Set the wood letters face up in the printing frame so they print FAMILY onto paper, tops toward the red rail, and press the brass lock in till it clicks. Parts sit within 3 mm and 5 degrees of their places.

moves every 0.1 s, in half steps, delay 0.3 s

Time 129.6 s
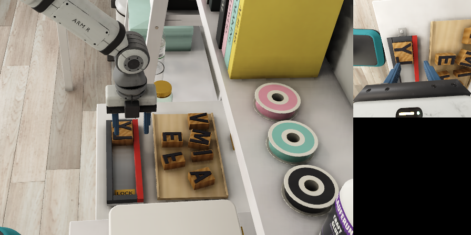C544 R491712458499600500599501512058e420595442

R609506472501492498500
R592508476499494497500
R570510481499496497500
R544508489
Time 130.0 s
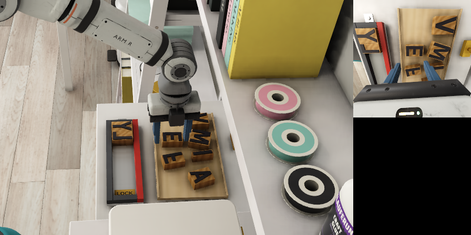C544 R515711452499600500598501517058e435609439

R520504496
hold
hold
R501504498
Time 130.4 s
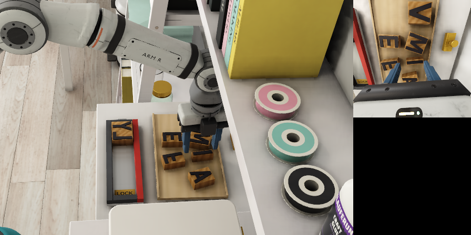C544 R531713448499600500598501520058e444623437

R503512497
R503518497
R503520499
R502518501
